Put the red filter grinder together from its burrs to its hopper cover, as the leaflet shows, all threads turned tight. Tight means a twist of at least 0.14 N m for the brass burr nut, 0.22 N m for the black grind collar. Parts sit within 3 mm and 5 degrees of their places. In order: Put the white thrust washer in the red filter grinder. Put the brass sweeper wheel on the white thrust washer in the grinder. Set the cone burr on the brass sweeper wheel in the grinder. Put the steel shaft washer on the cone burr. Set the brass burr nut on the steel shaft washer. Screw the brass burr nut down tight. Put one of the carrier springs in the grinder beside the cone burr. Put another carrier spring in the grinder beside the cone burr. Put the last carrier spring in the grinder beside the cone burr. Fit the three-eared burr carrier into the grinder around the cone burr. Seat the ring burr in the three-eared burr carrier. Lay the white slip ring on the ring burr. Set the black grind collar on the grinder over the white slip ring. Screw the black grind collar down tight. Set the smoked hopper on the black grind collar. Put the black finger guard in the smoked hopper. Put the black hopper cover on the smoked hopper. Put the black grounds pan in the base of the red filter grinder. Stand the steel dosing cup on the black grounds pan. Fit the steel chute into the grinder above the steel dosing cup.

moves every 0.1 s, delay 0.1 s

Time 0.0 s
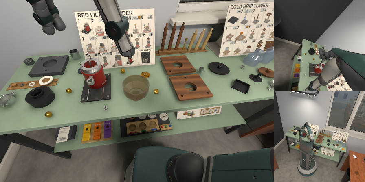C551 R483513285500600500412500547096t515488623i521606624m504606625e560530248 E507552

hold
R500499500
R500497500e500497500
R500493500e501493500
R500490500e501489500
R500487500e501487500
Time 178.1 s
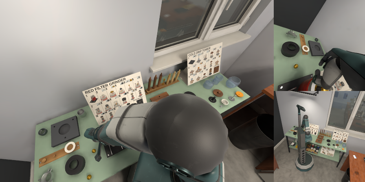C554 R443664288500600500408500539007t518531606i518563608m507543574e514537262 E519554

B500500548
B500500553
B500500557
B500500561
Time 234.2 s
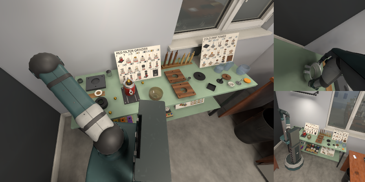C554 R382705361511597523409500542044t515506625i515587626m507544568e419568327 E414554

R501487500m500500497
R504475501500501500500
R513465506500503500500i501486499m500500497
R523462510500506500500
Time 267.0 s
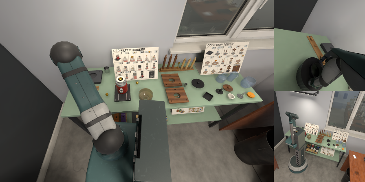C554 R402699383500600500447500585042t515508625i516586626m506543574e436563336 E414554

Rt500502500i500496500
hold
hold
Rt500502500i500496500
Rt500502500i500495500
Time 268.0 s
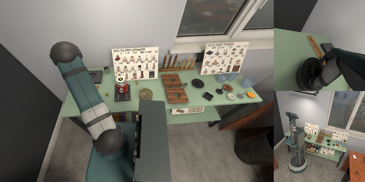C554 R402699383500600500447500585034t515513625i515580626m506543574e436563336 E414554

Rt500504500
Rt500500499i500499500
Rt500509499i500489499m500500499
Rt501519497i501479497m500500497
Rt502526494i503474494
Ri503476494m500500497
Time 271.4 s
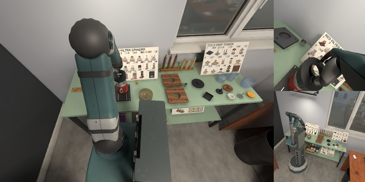C554 R464655407500600500497500600030t515516624i515577625m506545563e471538318 E414554

R501500500501500500500
hold
Rt501528494
R500502499
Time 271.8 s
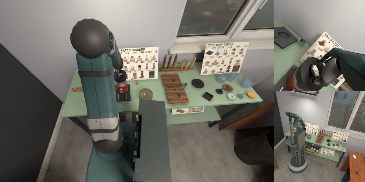C554 R465656407500600500497500600030t515516624i515577625m506545563e471538319 E414554

R499506499
R499511500
R500516501
R500519500
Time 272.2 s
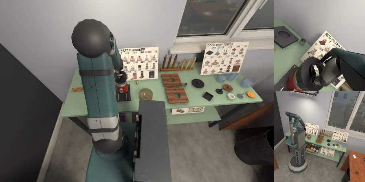C554 R465659407500600500497500600030t515516624i515577625m506545563e471539321 E414554

R500519500
R500514500
R500506500
hold
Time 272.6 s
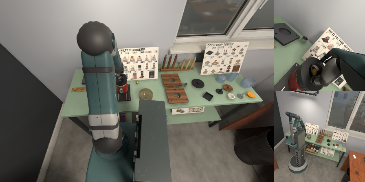C554 R465667407500600500497500600030t515516624i515577625m506545563e471543326 E414554

hold
R501500499500503502500
R501500499500506504500
R501500499500509506500
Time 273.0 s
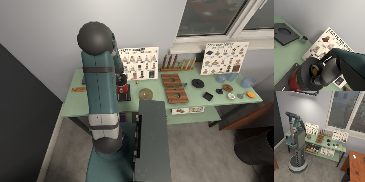C554 R465667407499600500499500600030t514516624i515578625m506545563e471543326 E414554

R502500499501511508500
R502501499501512509500
R502501498501512508500
R502500498501510507500
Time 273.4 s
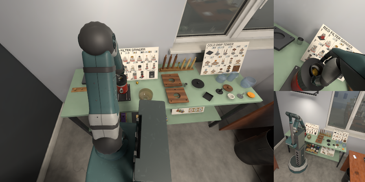C554 R465667407488599502514500599030t513516624i515578625m506545563e471543327 E414554

R502501498501507505500t502521496i502479496
Rt501507499i501493499
Rt500499500i500501500
Rt500496500i500502500
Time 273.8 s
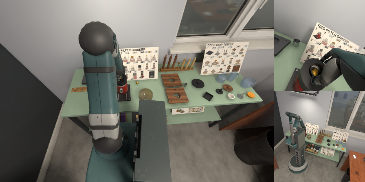C554 R465667407481598505524500597030t514517624i515579625m506545563e472543326 E414554

Rt500494500i500504500
Rt500491500i499505500m500499505
Rt501491500i500505500m500500506
Rt501492500i500501500m500500507
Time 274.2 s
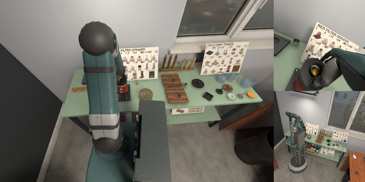C554 R465667407481598505524500597038t514511624i515585625m506544565e472543326 E414554

Rm500500506
Rt501497500m500499505
Rt500504500i500497500
Rt500511500i500492500m500500499
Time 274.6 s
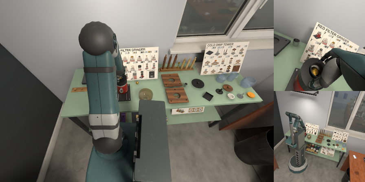C554 R465667407481598505524500597044t515506624i515585625m506543573e472543326 E414554

Rt501518499i501486499m500500497
R499500501t501519499i501485499
R496500499499497498500t501508500i501492500m500499499
R493498496497493496500t500495500i500504500m500500502
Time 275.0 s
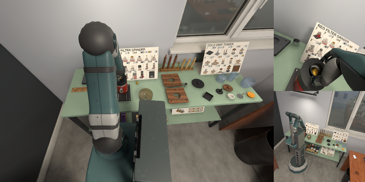C554 R465667407481598504524500597030t515517624i515580625m506543571e471543326 E414554

R489497494495490494500t500486500i500510500m500500504
R485496492494487493500t500484500i500509500
R484496492493486493500t500489500i500507500
R485495493493486493500
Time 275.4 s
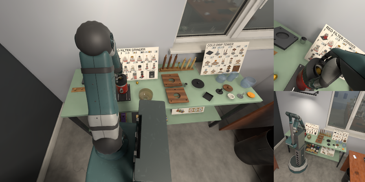C554 R461666404491599494508506599048t515504625i515591626m506543574e470542325 E414554

R487496495495487494500t500499500i500501500
R489498496496490495500i500499500
R493502498497494497500i500498500
R497506500498497499500
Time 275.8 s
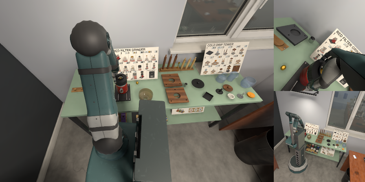C554 R456664402501599486492514599051t515502625i515593626m506543574e468541324 E414554

R506506508499500499500
R514504515500503500500
R521504515499506500500
R526503510499506500500
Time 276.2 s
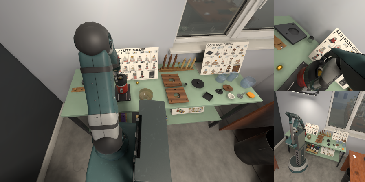C554 R459665406501599486493514599050t515502625i515591625m506543574e468543327 E414554

R528503501499506500500
R528503493499506500500
R525503485499505500500i500498500
R521503478499505500500i500496500
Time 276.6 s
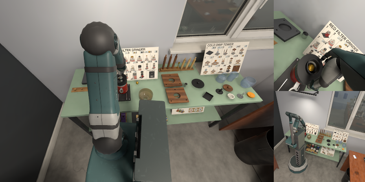C554 R470666406500599486501514599052t515502625i515595625m506543574e472543327 E414554

R515503473
R508503471498502500500i501494501
R500503471498500500500
R492503472498498500500i501494501
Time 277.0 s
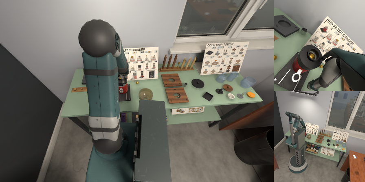C554 R474666397499599487505513599052t515502625i514594625m506543574e474540322 E414554

R484503476498496500500
R479503481498495500500i501495501
R475503489498494500500i502496501
R473503497499493500500
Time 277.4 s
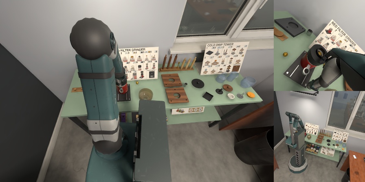C554 R468666387500599486499514599050t515502625i514591625m506543574e472537316 E414554

R473503505499494500500
R475503512498495500500
R479503518498496500500
R483503523499497500500i501498500
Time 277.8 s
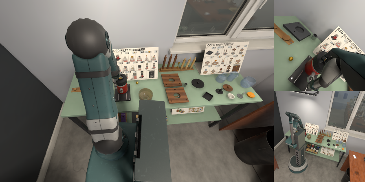C554 R458666390502599486491514599049t515502625i515589626m506543574e468538318 E414554

R490503526499499500500i501500500
R498503527499501500500i502502500
R507503526499503500500i501504500
R514503523499504500500i501505500
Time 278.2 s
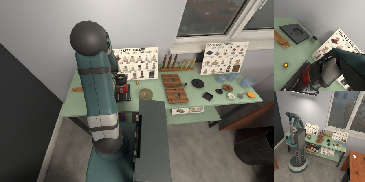C554 R456666401502599486490514598048t515502625i516586626m506543574e467541324 E414554

R520503517499505500500i500506500
R524503510500506500500i500507500
R527504501500506500500
R528504494499506500500i499505499
